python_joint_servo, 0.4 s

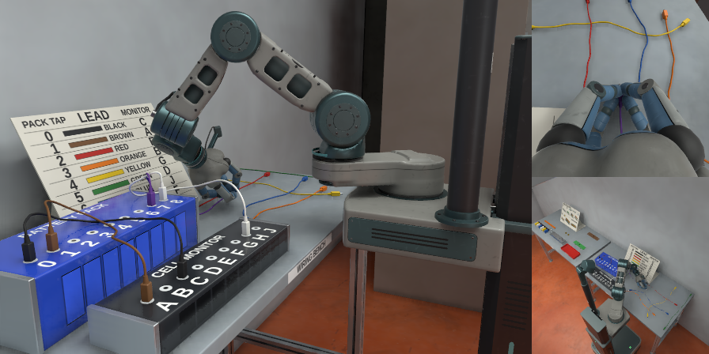R joints -34 5 45 107 60 44 -138, 518 12 44, -10 -76 -64, -66 53 -53, 3, tips 0 -5 157, 10 0 157, 0 17 155, -17 0 155. Torso joints 594. Base. Camera -119 1043 360, 45 -87 -23, -89 -46 -1
arm.servo_j([-0.591, 0.083, 0.781, 1.875, 1.045, 0.776, -2.401])
arm.gripper.move(0.003)
arm.move_thumb(0.000, -0.005, 0.157)
arm.move_index(0.010, 0.000, 0.157)
arm.move_middle(0.000, 0.017, 0.155)
arm.move_ring(-0.017, 0.000, 0.155)
torso.move(0.594)
base.move(0.000, 0.000, 0.000)

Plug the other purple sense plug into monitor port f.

arm.servo_j([-0.588, 0.076, 0.759, 1.875, 1.068, 0.792, -2.428])
arm.gripper.move(0.000)
arm.move_thumb(0.000, 0.016, 0.142)
arm.move_index(-0.023, 0.000, 0.133)
arm.move_middle(0.000, -0.011, 0.137)
arm.move_ring(0.009, 0.000, 0.137)
